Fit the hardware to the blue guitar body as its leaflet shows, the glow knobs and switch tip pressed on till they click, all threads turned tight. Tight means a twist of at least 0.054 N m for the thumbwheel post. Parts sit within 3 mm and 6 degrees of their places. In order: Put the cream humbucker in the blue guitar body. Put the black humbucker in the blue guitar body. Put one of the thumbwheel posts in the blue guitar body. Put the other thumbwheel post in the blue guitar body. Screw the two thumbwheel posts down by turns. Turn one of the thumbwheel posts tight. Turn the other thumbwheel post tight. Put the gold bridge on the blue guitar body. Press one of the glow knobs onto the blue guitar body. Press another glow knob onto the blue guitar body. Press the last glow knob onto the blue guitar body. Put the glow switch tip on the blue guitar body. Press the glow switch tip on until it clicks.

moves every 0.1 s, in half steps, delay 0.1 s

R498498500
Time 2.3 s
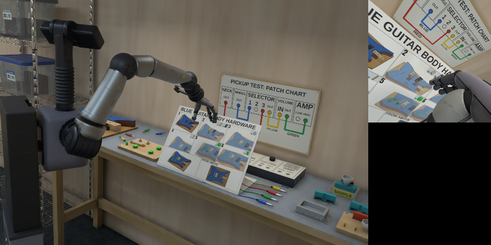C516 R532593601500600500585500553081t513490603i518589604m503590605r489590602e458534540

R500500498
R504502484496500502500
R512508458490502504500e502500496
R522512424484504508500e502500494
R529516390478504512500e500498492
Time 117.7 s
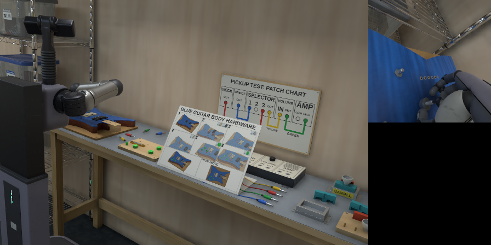C516 R355644761501600500498500600016t514519591i514560592m505536562r492534555e420585699

R500502500500478500500
R500504498500484500500
Re506510498
hold
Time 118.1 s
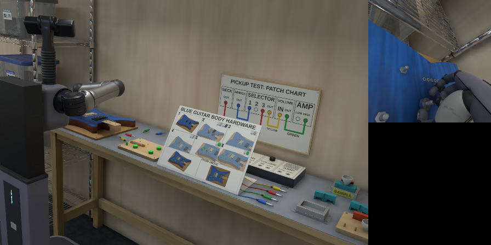C516 R355644761501600500483500599016t514519591i514560592m505536562r492534555e422586698

R498500500
hold
hold
hold
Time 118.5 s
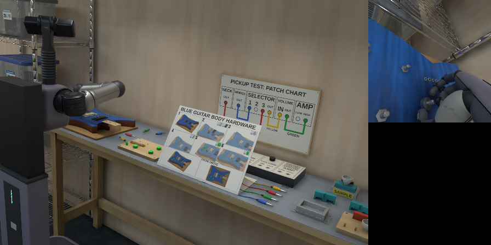C516 R355644761501600500482500598016t514519591i514560592m505536562r492534555e422587698

Rt500504500i500496500
Rt500505500i500495500
Ri501495500
Ri501495500
Rt500497500i501495500
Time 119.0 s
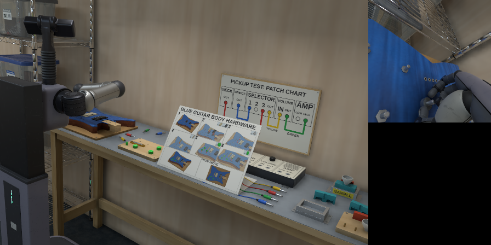C516 R355644761501600500482500598010t514523591i515555592m505536562r492534555e422587698

Ri500495500
Ri500495500
Rt500500499i500499499
Rt501508497i501494496m500500499r500500499
R500500498500502500500t501514495i502489493m500500497r500500497
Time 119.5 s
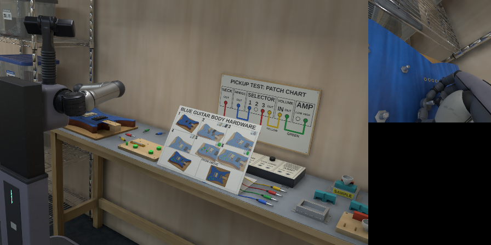C516 R355644761501600500482500598010t514521590i515550592m505536562r492534555e422587698

R500500498500514500500t502516493i503486491
R500498498500530500500m500500497
R500500498500542500500t502516493i504484490m500500497r500500498
R500500498500548500500r500500498
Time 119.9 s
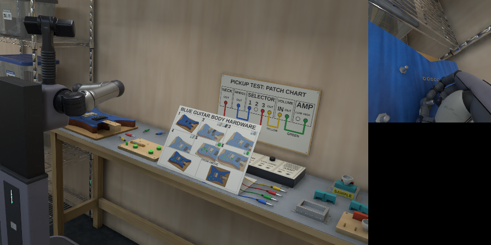C516 R355644761500600500490500600006t514524590i515550592m506536559r492534552e421586698

R500500498500550500500m500500497r500500498e470500516
R500500498500552500500
R500502498502552500500i504483489m500500497r500500498
R500502498502550500500
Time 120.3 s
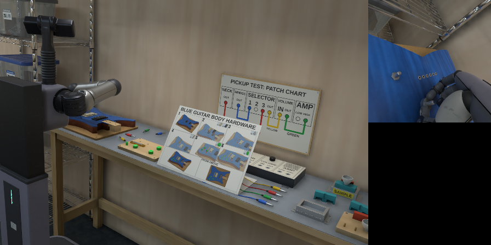C516 R355644761500600499517501598006t513525591i515550592m506537555r492534550e417586700

R500500498502542500500
R500500498500532500500t504515492m500501499r500501498
R500500496500524500500
R500500496500520500500
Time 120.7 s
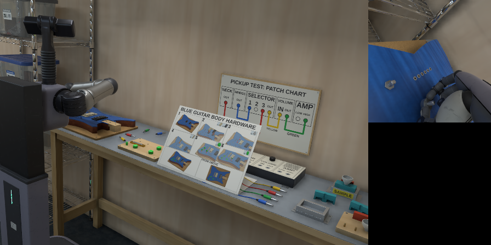C516 R355644761500600500538500592006t512525591i515550592m506537553r492535548e412585703

R500500496500518500500e488508506
R500500496500516500500t505515492r500501499
R500498498500498500500
hold
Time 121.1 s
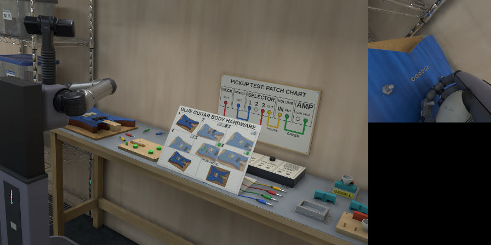C516 R355644761500600500547500588006t511525591i515550592m506537553r492535547e410586703

hold
hold
hold
Rt505513494i503486492
R500496498t502505498i501494497
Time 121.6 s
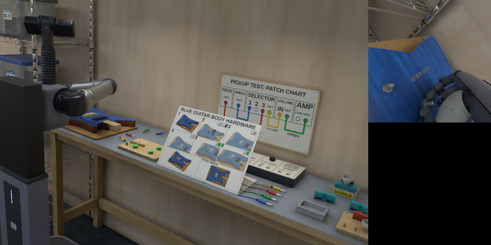C516 R355644761500600500543500590006t512525591i515550592m506537553r492536546e410586703

Rt500499500i500501500
R500492498t500498500i500502500
R500482498t500496501i500504500
R500472498t499495500i499504500
R498460500t500495499i499508499m500499504r500499504
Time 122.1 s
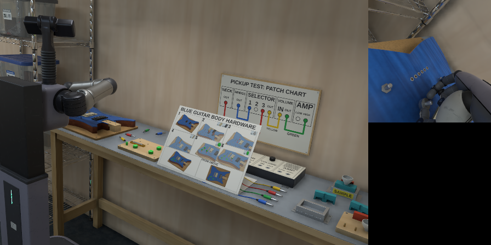C516 R355643761500600500543500590011t512522591i515553592m506537553r492536546e411585703

R498456500t501498499m500499506
R498464498t502500500m500499506r500499504
Rm500500505r500499505
hold
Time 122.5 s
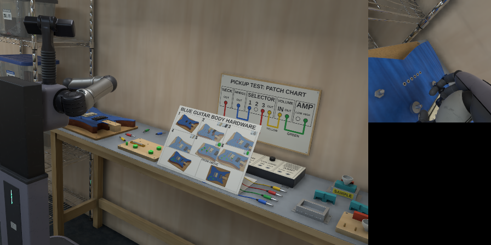C516 R355637761500600500544500590017t513519591i514560591m506536559r492535551e411582702

Rt501500500m500500502r500499504
Rr500500502
Rm500500501
hold
Rt500498503i500503505m499500504
Rt501491510i501512512m499504519
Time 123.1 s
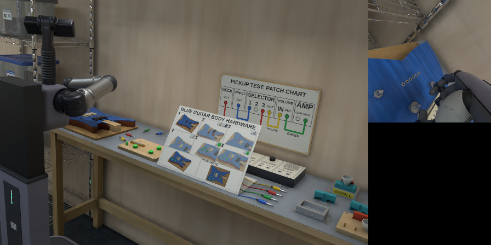C516 R355636761500600500543500590017t514519591i514560592m506536562r492534555e411581702

Rt501479513i502522512m499523536
Rt501476509i503521507m500544537
Rt499481503i505515501m500545523
Rt498490500m502533507
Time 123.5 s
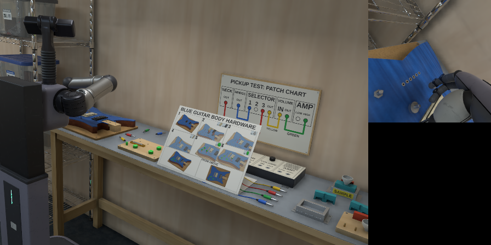C516 R355636761500600500543500590065t515497604i516584605m504566603r492534555e411581702

Rt498495499i503503500m501516500
hold
hold
hold
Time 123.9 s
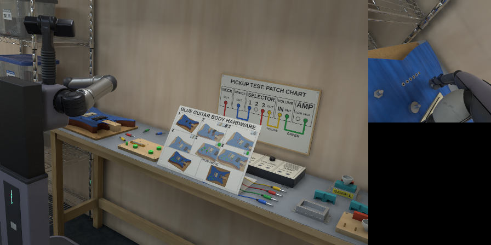C516 R355636761500600500543500590081t513490603i520589604m505589605r492534555e411581702

R502470498500498500500t500503501i500499500m500498500
R506446494500494500500t500515501i500491501m500490500
R520440482500482500500t500516501i500487501m500488500
R536456466500468500500t500513500i500487500m500488500e566486464
R550476456500458500500t500511500i500489500m500488500
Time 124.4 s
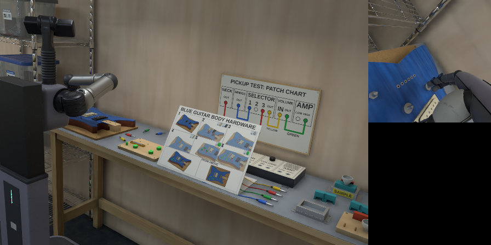C516 R356630760500600500541500591067t513502605i520580606m505581605r492534555e412578701

R556490450500452500500t500514500i500489500m500488500
R558498450500450500500t500508500i500488500m500488500
R558502448500448500500t500505500i500490500m500489500
R556502448500448500500t500503500i500495500m500495500e588518425
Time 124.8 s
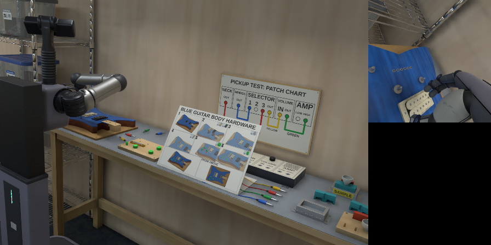C516 R364628753500600500518500598038t513515605i520566606m505567605r492534555e426578693

R558502446500450500500i500497500m500497500e582522420
R558502448500450500500i500497500m500498500e576522416
R558502448500450500500t501511497i500493498m500493498r500500498e568522414
R558502448500448500500t500501500i500501500m500499500r499500500e561522412
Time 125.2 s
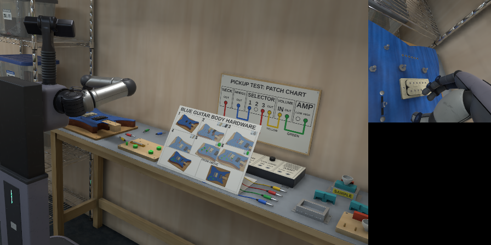C516 R374628745500600500490500599029t513518605i520559605m505560605r492534555e440581681

R556502448500448500500i500502500r500500501e555526412
R556502448500448500500m500503501r500500501
R556502450500450500500
R556502450500450500500
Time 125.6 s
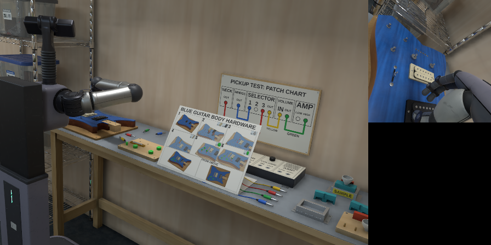C516 R383629737500600500463500593027t513520604i520559605m505559605r492534556e449584667

R558502450500450498500
R558500450500448498500
R556500450500448498500e516528434
R556502450500448500500
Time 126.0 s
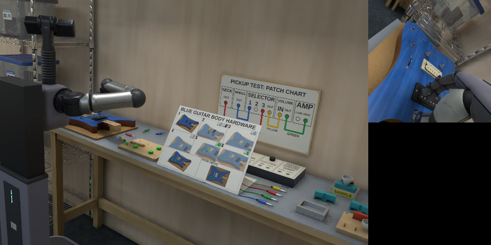C516 R392629729500600500439500579028t512519605i520559605m505559605r492534556e454587654

R556502450498448500500
R556502450500448500500
R556502450500448500500
R556502450500448500500
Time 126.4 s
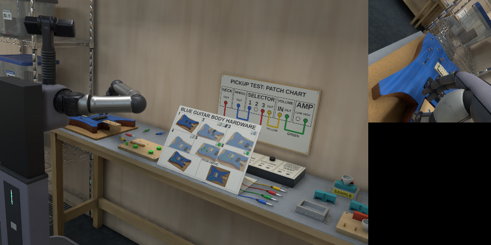C516 R402629721500600500420500560028t513519605i520559605m505559605r492534556e456592644

R556502450500448500500
R556504450500448500500
R556504450500448500500
R556506450500448500500
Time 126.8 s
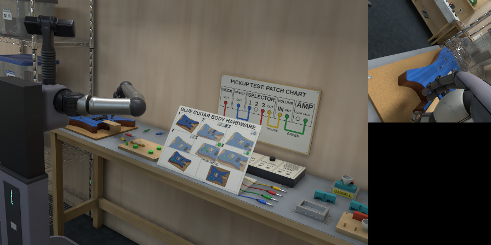C516 R411630713500600501406500535028t513519605i520559605m505559605r492534556e457593638

R556506450500448498500e500512484
R556506450498448498500
R554506450498448498500
R554506452498448500500
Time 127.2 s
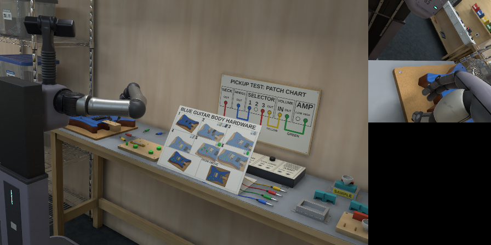C516 R420631705500600501400500508028t513519605i520559605m505559605r492534556e456595635

R554508452500448500500
R556508452500448500500
R556508450500450498500
R556508450498450498500
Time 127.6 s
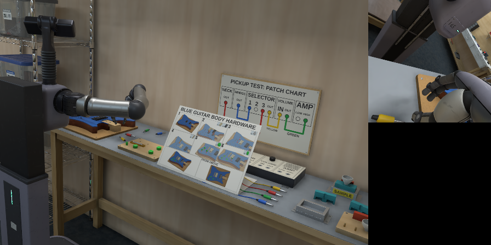C516 R429632698499600501402500479028t513519605i520559605m505559605r492534556e456595633

R554508450498450498500
R554508452498448500500
R554506452500448500500
R556506452500448500500
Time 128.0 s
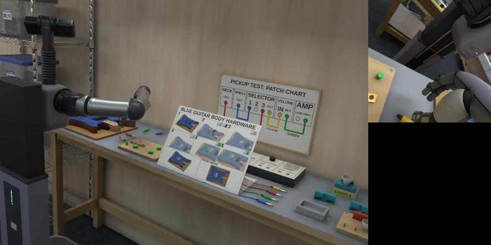C516 R438634690500600500411500454028t513519605i520559605m505559605r492534556e456595631

R556506452500450498500
R554508452500450498500
R550508454500452498500e492440478
R546510458500456498500e492442482
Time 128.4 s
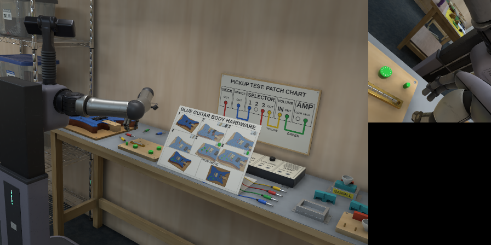C516 R447635682500600501428500431028t513519605i520559605m505559605r492534556e456594628

R540512462498462500500e492452484
R530526470498472500500e496476492
R520536480498480500500e498490494
R510530490
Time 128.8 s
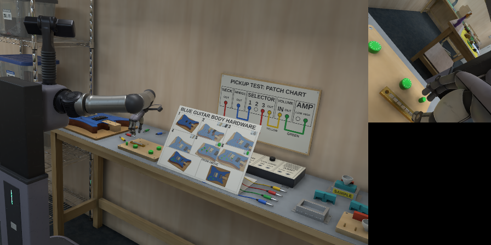C516 R454637676500600500444500417028t513519605i520559605m505559605r492534556e455586626

R504518496
hold
hold
hold
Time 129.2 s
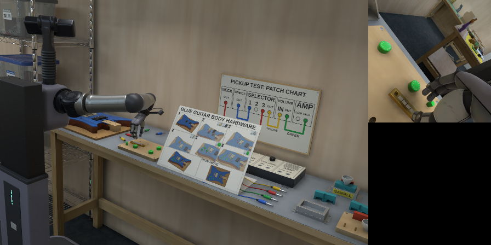C516 R456641675500600500448500414028t513519605i520559605m505559605r492534556e455586626

hold
hold
hold
R496498502
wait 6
R498498498
hold
R498498498500500498500
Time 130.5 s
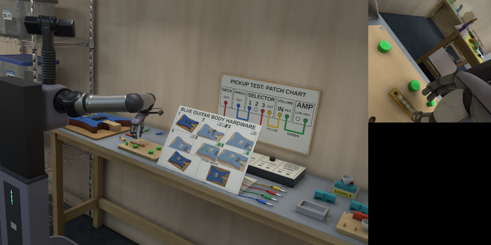C516 R455641675500600500448500414028t513519605i520559605m505559605r492534556e455586626

R498500500
hold
hold
hold
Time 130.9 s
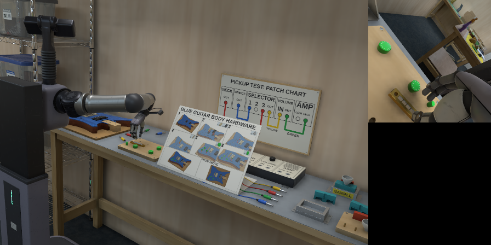C516 R456641675500600500448500414028t513519605i520559605m505559605r492534556e455586626

R498498500500498500500
hold
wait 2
R500498502
R500498502500500502500
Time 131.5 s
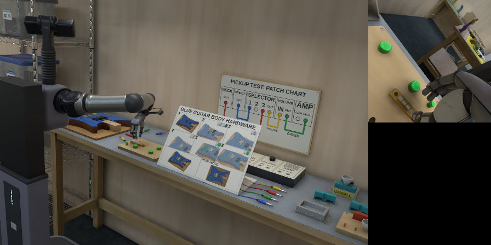C516 R455641675500600500449500414028t513519605i520559605m505559605r492534556e455586626

hold
hold
hold
R496498500500502498500
hold
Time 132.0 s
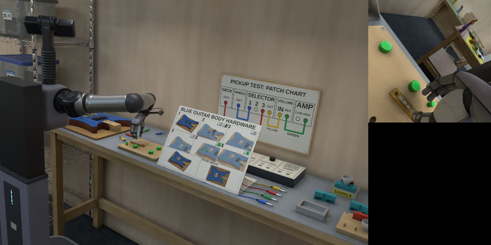C516 R456641675499600500449500414028t513519605i520559605m505559605r492534556e455586626

hold
R496500500
hold
hold
hold
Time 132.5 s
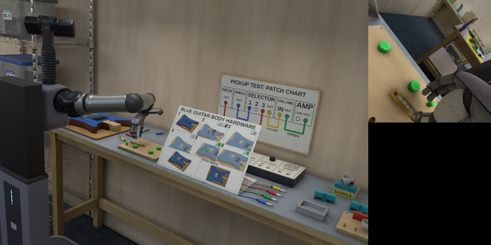C516 R455641675500600500448500414028t513519605i520559605m505559605r492534556e455586626

R498498500
R500498500
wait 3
R498518500
R498538500
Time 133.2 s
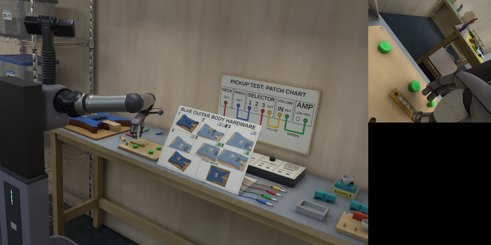C516 R456641675500600500448500414028t513519605i520559605m505559605r492534556e455586625

R498550500
R498548502
R496532502500500502500
hold
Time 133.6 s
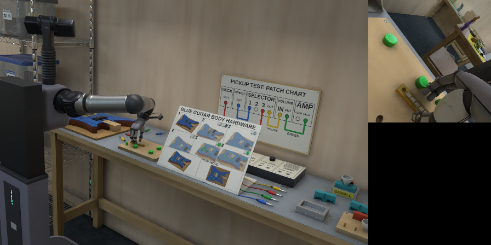C516 R456649675500600500448500414028t513519605i520559605m505559605r492534556e455587627

R498506500
hold
hold
hold
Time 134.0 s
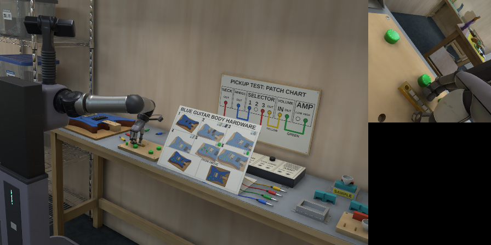C516 R455650675499600500448500414028t513519605i520559605m505559605r492534556e455588627

R498500500500500498500t500505500i500497500m500496500
R498502500t500506500i500496500m500495500
R498502502500498498500t500506500i500496500m500495500
Rt500505500i500496500m500495500
Rt500505500i500496500m500495500
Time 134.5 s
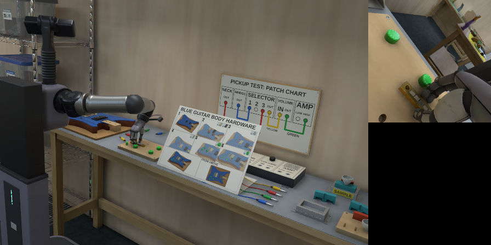C516 R456650675500600500448500414019t513524605i520556605m505555605r492534556e455588627

R498498500t500505500i500496500m500495500
Rt500500499i500496500m500499500
Rt500500499i500495500
Rt500508497i500498499m500496498
